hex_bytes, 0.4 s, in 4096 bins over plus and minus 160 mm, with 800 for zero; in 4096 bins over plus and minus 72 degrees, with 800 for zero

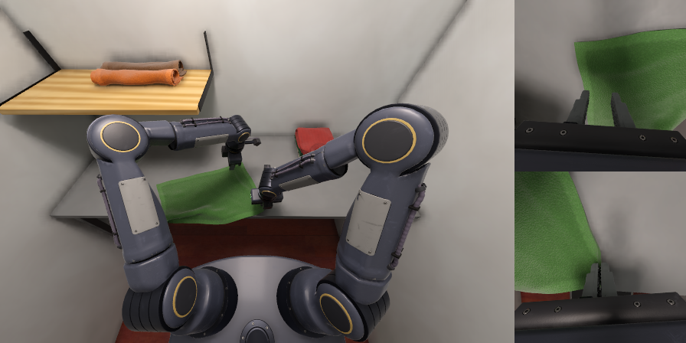R 26 636 331, -8 98 21, 99 5 12, 3. L -114 572 488, -23 96 16, 19 20 -96, 33. Base. Head 0 52. Camera 1468, 0 79 61, 100 0 0

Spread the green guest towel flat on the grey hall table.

800800800800800800FFF9816E98907C17A48ECB31800800800800800
